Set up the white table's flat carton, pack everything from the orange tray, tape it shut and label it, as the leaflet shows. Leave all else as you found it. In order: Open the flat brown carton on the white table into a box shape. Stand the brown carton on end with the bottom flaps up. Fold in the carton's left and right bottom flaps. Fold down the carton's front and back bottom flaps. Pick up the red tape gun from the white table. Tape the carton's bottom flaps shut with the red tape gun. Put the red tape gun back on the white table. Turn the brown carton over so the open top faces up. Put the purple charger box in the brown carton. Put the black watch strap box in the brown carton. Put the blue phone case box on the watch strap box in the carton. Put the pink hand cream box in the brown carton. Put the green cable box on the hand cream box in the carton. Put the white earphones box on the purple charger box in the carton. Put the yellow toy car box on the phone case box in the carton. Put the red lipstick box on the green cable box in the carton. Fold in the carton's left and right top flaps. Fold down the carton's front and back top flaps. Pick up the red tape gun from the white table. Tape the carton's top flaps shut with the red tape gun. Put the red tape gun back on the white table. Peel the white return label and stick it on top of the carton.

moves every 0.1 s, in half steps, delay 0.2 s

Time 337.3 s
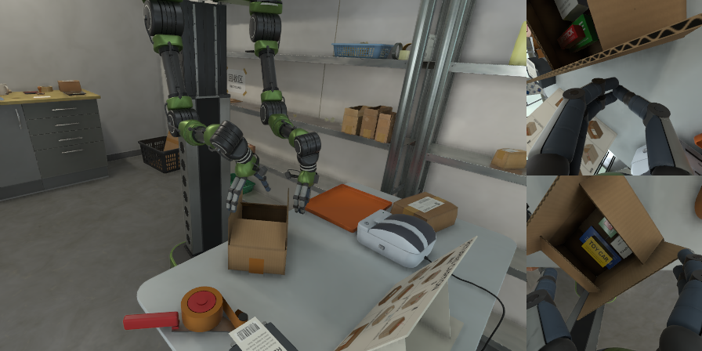C522 R491608468511599501437508423126t500411637i512588638m488588638e426556523 L536624491486588454541547578000t500507644i512497646m488498646e507558586

R507542452518494501500 L496516575503476493500i500502499
R503560477 L482528573t500497500i500503499m500502500
R499574494 L470536571t500498500i500501500m500501500
R498580502 L463540566
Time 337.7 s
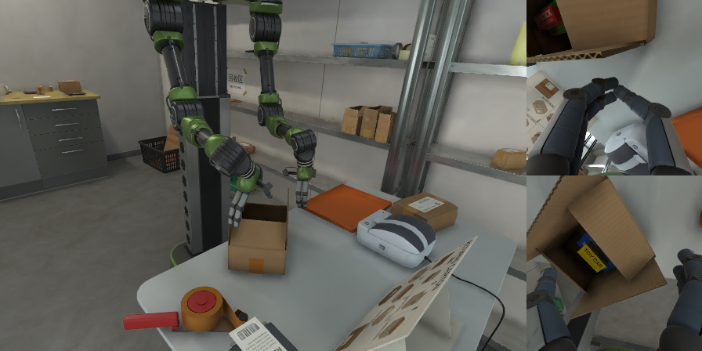C522 R493612457510598515440518422126t500411637i512588638m488588638e433545508 L538626503498589455529544585000t500508644i512497646m488498646e503562596

R501584504 L457542555
R501584506 L453542539
R501570506e546410429 L451538523
R499546506e538420440 L453534513
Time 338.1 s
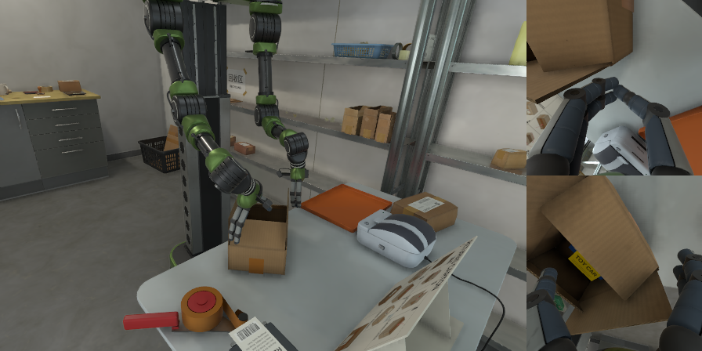C522 R493625457510598516441519422126t500411637i512588638m488588638e437539502 L532632513499589455528543586000t500507645i512497646m488498646e500564605

Re525446460 L464524505
R495506507
hold
hold
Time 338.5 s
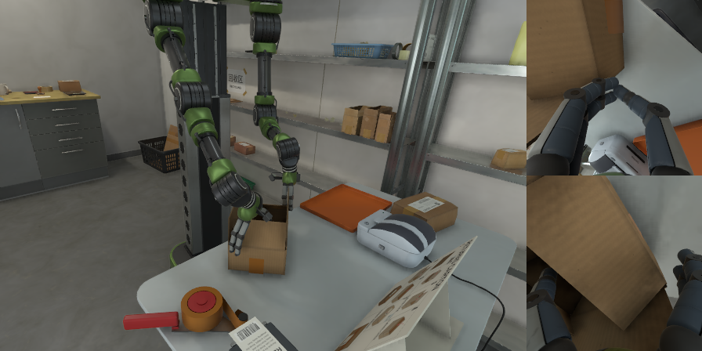C522 R494633457510598516441519422126t500411637i512588638m488588638e442530494 L525637515499589455528543586000t500507645i512497646m488498646e498564607

L498500502
hold
hold
hold
hold
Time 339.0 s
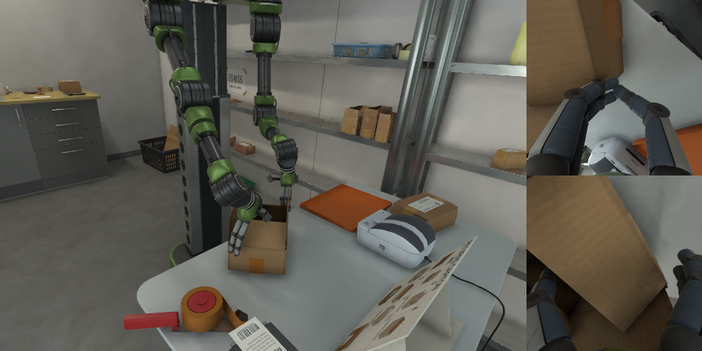C522 R494633457510598516441518422126t500411637i512588638m488588638e442529494 L525638515499589455528543586000t500507645i512497646m488498646e498564607

L498498500
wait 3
R505500505496502503500 L493500505500496498500
R511506509492504503500 L487502508
R516512514489506506500 L481504507500494498500
R517514520487508506500 L482502503
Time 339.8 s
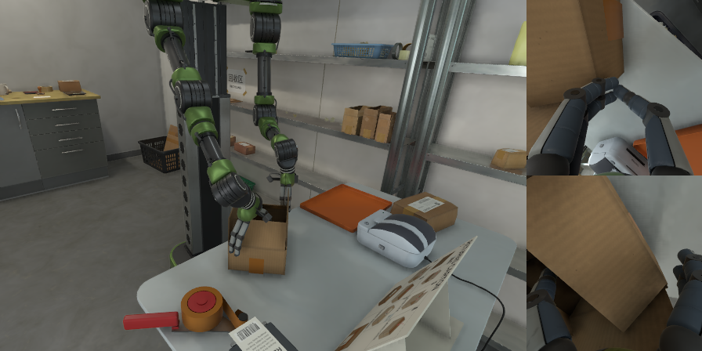C522 R494633457509598515440518422126t500411637i512588638m488588638e442531496 L524638515500589455527543586000t500507645i512497646m488498646e498564608

R509510521488508504500 L499500492498504500500
R497504521 L520500483498512500500
R487500520496506501500 L537500475498520500500
R482498519 L544500472500522500500
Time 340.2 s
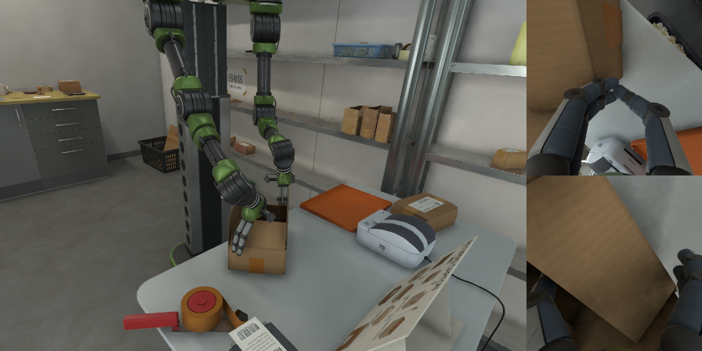C522 R496636459507599509437511423126t500411637i512588638m488588638e439541505 L522638515500589455527543586000t500507645i512497646m488498646e498564607

R480500519500506500500 L546500469500524500500
R481498521m500498501 L546498467500526500500
R483498523500506500500 L544498466500526500500
R483498525500506500500 L544498466500526498500
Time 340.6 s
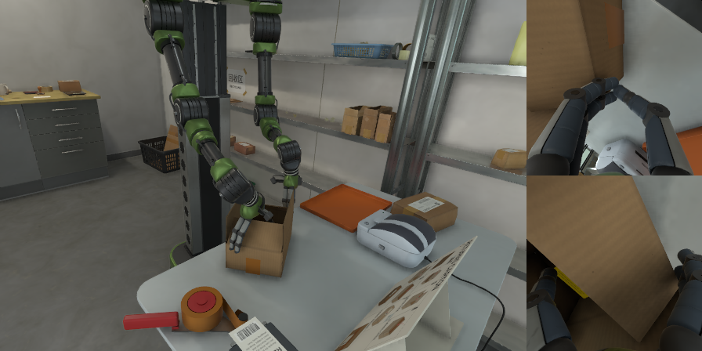C522 R494636462507599508435510425126t500411637i512588638m488589637e434547511 L529639510495589455537544582000t500507645i512497646m488498646e501563601

R485498524500506500500 L541498464500524498500
R486498526500506500500 L541498464500524498500
R488498526 L539498462500524500500
R490498528500506500500m500498502 L539498462500526500500
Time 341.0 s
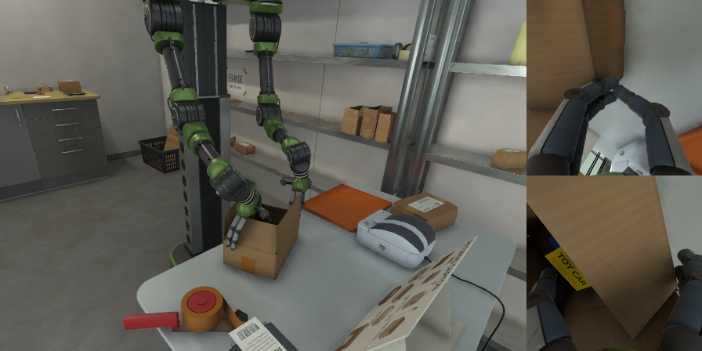C522 R491636465507599507433510427126t500411637i512588638m488589637e430552517 L536638504488589456548544576000t500507645i512497646m488498646e505561594

R492498527 L537498460500526500500
R494500529500506500500m500498502 L535498459500526498500
R494500529m500497501 L532498457500524498500
R496500529500506500500 L531498459500524498500
